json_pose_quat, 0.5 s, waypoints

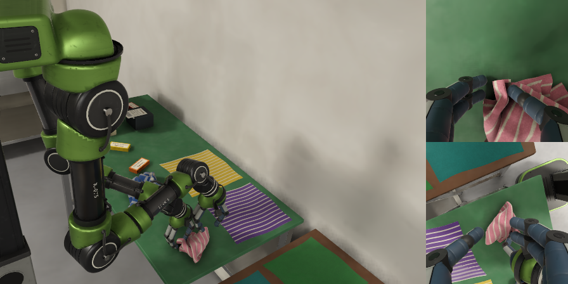R 463 -173 182, 0 0 -100, -96 28 0, 36, tips 0 -27 145, 12 26 146, -12 26 147. L 430 -56 23, 0 0 -100, 100 5 0, 29, tips 0 24 145, 12 -23 147, -12 -23 147. Base. Camera -145 -892 1071, 54 66 -52, 80 -59 9
{"right": {"position": [0.463, -0.173, 0.182], "rotation": [0.000, 0.599, -0.801, -0.001], "gripper": 0.036, "thumb": [0.000, -0.027, 0.145], "index": [0.012, 0.026, 0.146], "middle": [-0.012, 0.026, 0.147]}, "left": {"position": [0.430, -0.056, 0.023], "rotation": [0.001, -0.689, -0.724, 0.002], "gripper": 0.029, "thumb": [0.000, 0.024, 0.145], "index": [0.012, -0.023, 0.147], "middle": [-0.012, -0.023, 0.147]}, "base": [0.000, 0.000, 0.000]}

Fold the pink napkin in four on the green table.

{"right": {"position": [0.463, -0.172, 0.182], "middle": [-0.012, 0.026, 0.146]}, "left": {"position": [0.429, -0.056, 0.017], "rotation": [0.001, -0.689, -0.725, 0.002], "index": [0.012, -0.023, 0.146], "middle": [-0.012, -0.023, 0.146]}}
